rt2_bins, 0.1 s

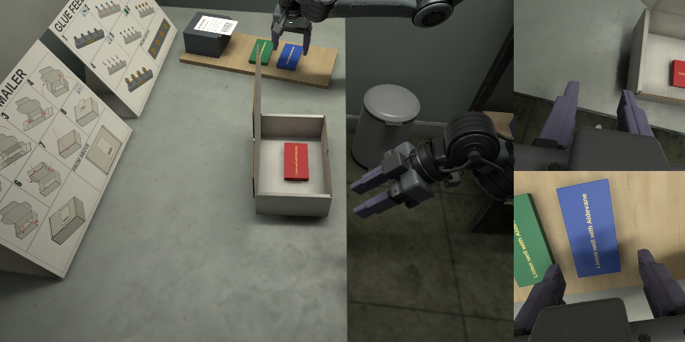R 559 -398 81, -4 -15 -99, -95 31 0, 77. L 486 201 169, 64 -4 -77, -7 -100 -1, 42. Base. Camera 689 629 791, -2 -63 -78, -100 3 0

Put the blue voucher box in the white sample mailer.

0 127 122 117 128 128 128 45 128 128 128 128 128 128 141 128 128 128
